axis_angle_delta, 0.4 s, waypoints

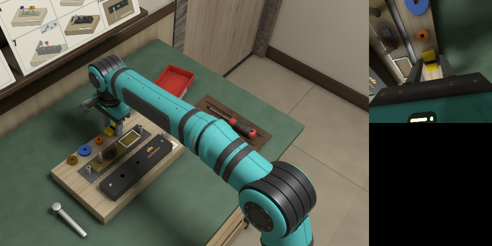R 891 -32 66, 0 0 -100, 100 7 0, 43. Base. Camera 250 427 992, 41 -52 -75, -72 -69 8

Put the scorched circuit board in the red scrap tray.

position: -0.1 0.0 0.6; gripper: 4.4
base: 0.0 0.0 0.0
